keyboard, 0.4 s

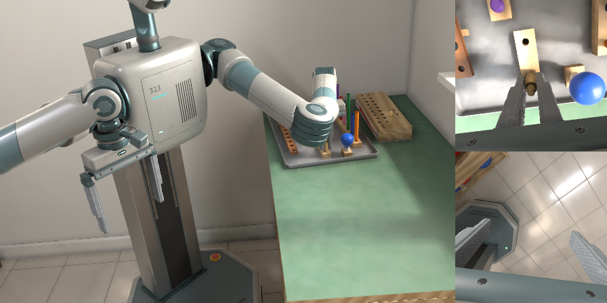R -271 546 785, 0 100 0, -73 0 -68, 128. L 263 787 1422, 0 100 1, 100 0 6, 17. Base. Camera 833, -6 48 88, 99 12 0

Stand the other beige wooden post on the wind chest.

L> d1 r36 w1 q2 x17
